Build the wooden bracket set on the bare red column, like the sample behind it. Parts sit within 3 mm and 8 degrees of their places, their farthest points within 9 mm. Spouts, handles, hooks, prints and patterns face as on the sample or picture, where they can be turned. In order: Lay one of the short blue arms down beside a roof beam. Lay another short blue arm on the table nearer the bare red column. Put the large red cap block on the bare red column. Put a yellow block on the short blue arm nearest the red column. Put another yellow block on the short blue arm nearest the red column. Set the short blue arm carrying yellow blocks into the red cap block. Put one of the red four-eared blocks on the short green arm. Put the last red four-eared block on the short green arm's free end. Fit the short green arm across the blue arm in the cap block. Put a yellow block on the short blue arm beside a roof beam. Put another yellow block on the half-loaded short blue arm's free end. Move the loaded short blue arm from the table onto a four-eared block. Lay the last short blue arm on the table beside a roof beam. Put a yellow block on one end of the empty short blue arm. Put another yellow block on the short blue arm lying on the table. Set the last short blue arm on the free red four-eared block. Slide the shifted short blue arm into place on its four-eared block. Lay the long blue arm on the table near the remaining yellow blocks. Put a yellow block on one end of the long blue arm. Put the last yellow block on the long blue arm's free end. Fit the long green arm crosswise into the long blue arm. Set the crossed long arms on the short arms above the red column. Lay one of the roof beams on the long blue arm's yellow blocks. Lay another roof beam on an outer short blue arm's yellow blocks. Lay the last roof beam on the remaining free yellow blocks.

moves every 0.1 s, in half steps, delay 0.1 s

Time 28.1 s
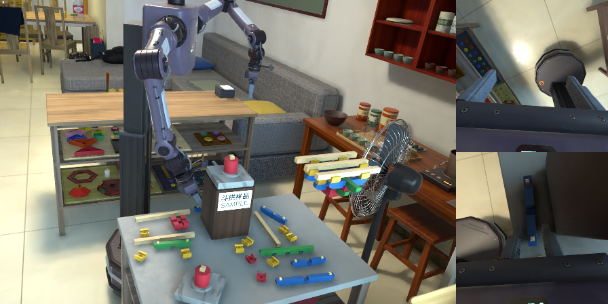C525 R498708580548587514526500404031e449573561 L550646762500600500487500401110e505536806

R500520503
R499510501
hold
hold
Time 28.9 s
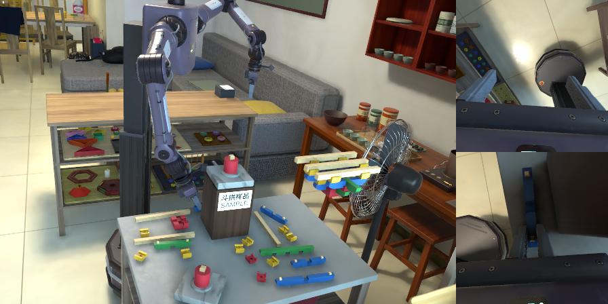C525 R498710580548587513526500404014e451577562 L550646762500600500487500401110e505536806

R496450501
R473454504
R453462507501502499500
R441474505501512499500
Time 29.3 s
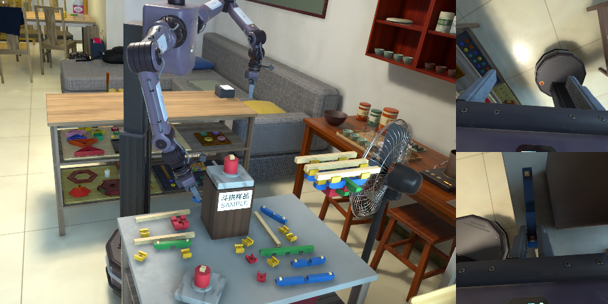C525 R494700581548587513526500403014e444568561 L550646762500600500487500401110e505536806

R436484504499524499500
R438490502499532499500
R441492499500536500500
R442492495500536500500
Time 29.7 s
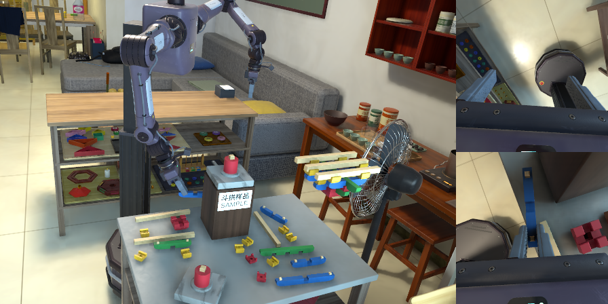C525 R481697581550587503507500400014e439563561 L550646762500600500487500401110e505536806

R444490488500536500500
R447490477500536500500
R451488467500536500500
R458486460499536499500
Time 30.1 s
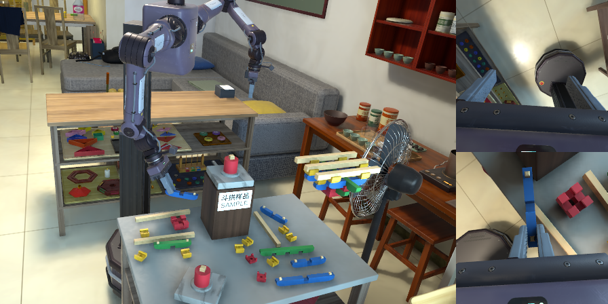C525 R469695577548587490479500402014e438563561 L550646762500600500487500401110e505536806

R465486453499536499500
R472486446500536500500
R478486443500536500500
R485486442500536500500
